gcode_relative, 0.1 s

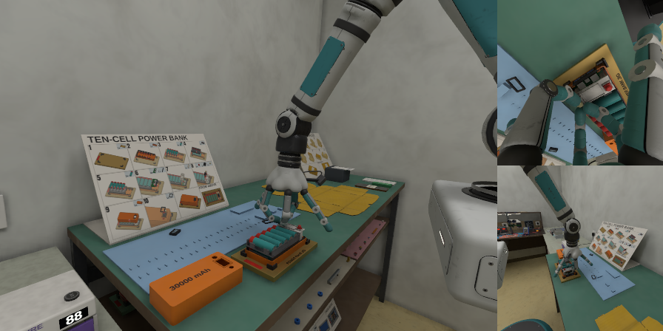R 469 -35 56, 2 8 -100, 11 99 8, 10, tips 0 -12 133, 110 -36 132, 8 10 133, -8 11 133, -110 -35 132. Base. Camera 221 526 305, 53 -83 -16, -84 -54 3

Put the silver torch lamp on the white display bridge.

G91 G1 X0.0 Y0.0 Z0.0 A0.0 B0.0 C0.0 S11.7
M100 (middle) 1.1 -0.1 0.0
M100 (ring) -1.0 0.0 0.0
